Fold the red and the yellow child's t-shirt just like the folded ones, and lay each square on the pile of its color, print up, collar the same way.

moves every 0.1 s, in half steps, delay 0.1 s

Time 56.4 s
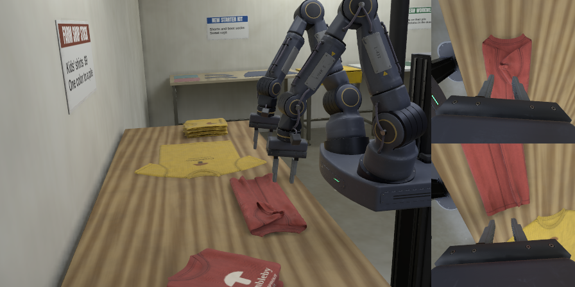C516 R539618630486599499401486507036e588499657 L546619547489599500401489506040e600498555

L475510502500530496504
L477512503500530496500
L477516503498532495500
L479518504498532495500
L479518504500532496504
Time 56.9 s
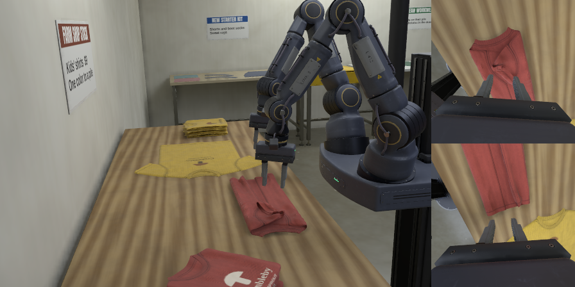C516 R539618630486599499401486507036e588499657 L539623548494600500406494533044e590502552

L480518504500530496500e467518501
L483520503498530495500
L483522503498530495500
L483522503500530496500
L483526503499530497500
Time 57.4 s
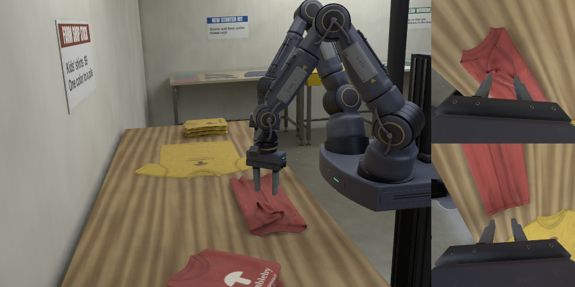C516 R539618630486599499401486507036e588499657 L533629549500600500420500560048e580508551

L485528504500526500503
L485534504500524500500
L485540504500524500500
L488542503500524500500
L492542503502522501500
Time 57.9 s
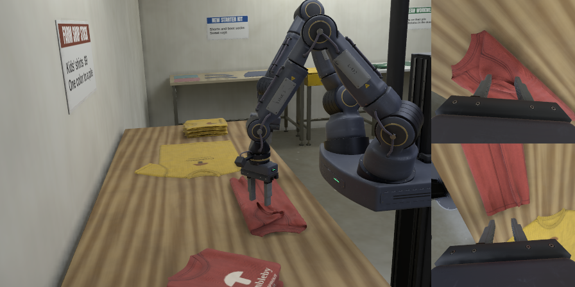C516 R539618630486599499401486507036e588499657 L529638550501600500434501575051e573513550

L505536504501516503500
L518530508
L530518511498500505500
L535508514496500509500
L540500514495500511500
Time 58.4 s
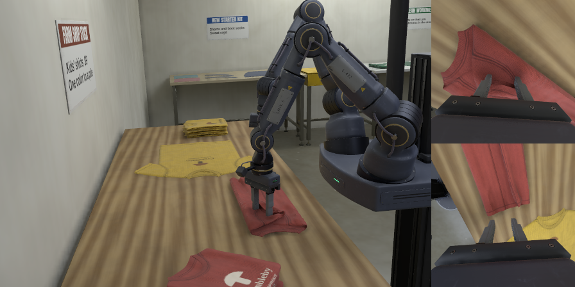C516 R539618630486599499401486507036e588499657 L533646552497600499441499581051e569516552

L540498514497500512497
L542498514497500512500
L539498515495500511500
L539498515496500509496
L542498514496500509509
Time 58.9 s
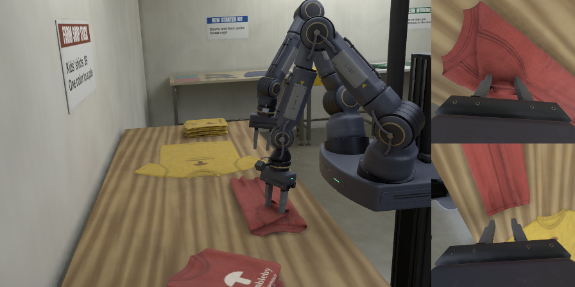C516 R539618630486599499401487507036e588499657 L543646557487599495441497581047e576513561

L542498514496500509500
L537496515496500509500
L534488513499500508500
L529478513500500504497
L521468512501502498500
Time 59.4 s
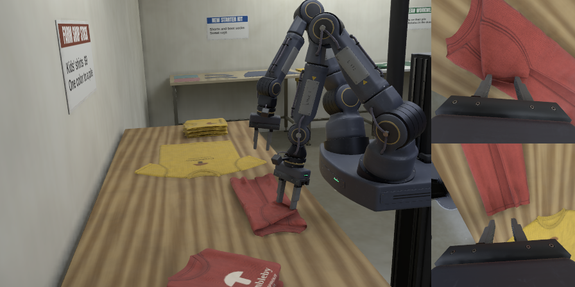C516 R539619630486599499401487507036e588499657 L552644560480598493442494581050e583512568

L512464508500504496500
L503462508501506494500e535476490
L499462508501508492500e531478485
L495464511501510492500
L491464511501510492496
